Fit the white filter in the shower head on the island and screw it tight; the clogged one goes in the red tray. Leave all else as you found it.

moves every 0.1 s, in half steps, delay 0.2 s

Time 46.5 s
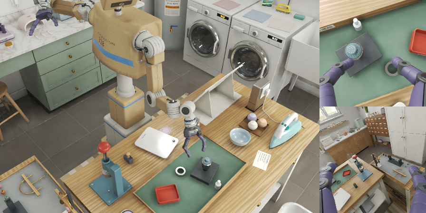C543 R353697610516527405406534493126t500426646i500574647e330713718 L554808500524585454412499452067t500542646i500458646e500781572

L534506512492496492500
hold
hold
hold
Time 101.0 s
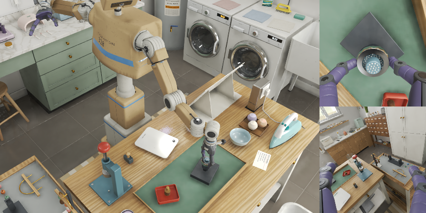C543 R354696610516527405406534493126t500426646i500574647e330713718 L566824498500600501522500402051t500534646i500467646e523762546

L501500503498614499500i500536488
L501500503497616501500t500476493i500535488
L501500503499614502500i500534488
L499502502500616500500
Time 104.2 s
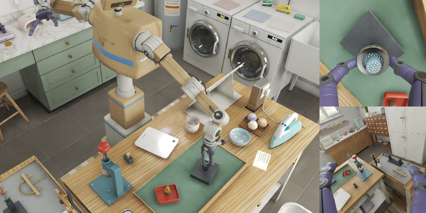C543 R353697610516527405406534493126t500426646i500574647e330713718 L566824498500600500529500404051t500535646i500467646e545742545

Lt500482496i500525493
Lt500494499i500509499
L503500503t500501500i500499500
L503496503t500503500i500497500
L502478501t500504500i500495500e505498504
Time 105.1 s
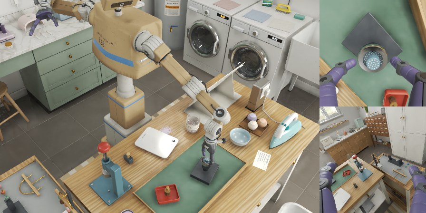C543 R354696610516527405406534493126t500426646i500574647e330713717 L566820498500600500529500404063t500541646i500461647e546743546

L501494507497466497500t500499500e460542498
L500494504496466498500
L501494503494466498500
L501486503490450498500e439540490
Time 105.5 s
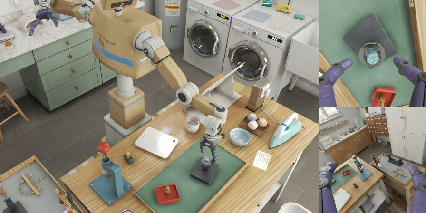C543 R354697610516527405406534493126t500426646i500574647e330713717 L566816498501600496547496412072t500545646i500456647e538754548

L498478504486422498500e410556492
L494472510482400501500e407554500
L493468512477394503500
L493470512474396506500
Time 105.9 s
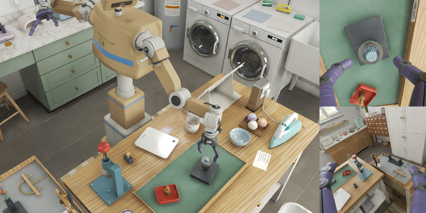C543 R354696610516527405406533493126t500426646i500574647e330713717 L566812498505599489582489443072t500544646i500456647e523764548

L495472513472396510500
L491472516470394514500
L490474519470396515500
L488478523468400519500
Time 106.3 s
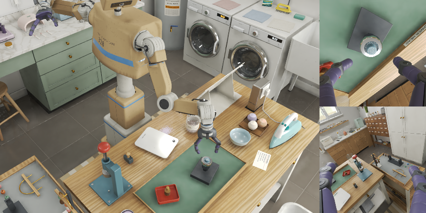C543 R354697610516527405406534493126t500426646i500574647e330713718 L565805500513597478598491516072t500544646i500456647e511770550

L487484527467402523500
L487490525470418520500
L490496519476436516500
L495500513485460511500
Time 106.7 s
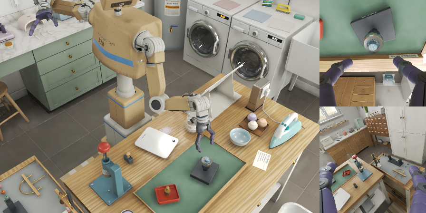C543 R353697610516527405406534493126t500426646i500574647e330713717 L562801505519592467564514576072t500544646i500456647e501775555

hold
hold
hold
hold
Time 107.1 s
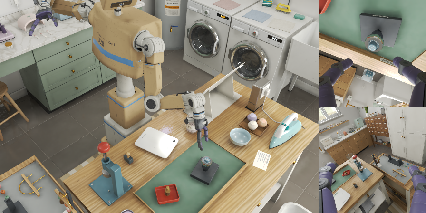C543 R353697610516527405406534493126t500426646i500574647e330713718 L561800507522591463543525587072t500544646i500456647e498776557

L502502501500500500500
hold
hold
hold
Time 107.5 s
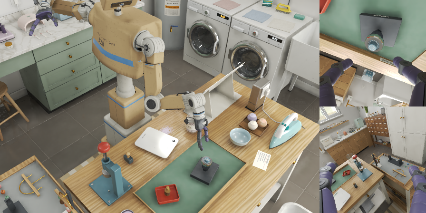C543 R353697610516527405406534493126t500426646i500574647e330713718 L561800507522591464543525587072t500544646i500456647e498776557

hold
hold
hold
hold
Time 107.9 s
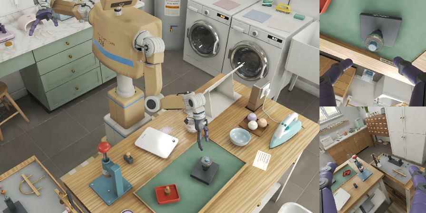C543 R353697610516527405406534493126t500426646i500574647e330713718 L561800507522591464543525587072t500544646i500456647e498776557

done
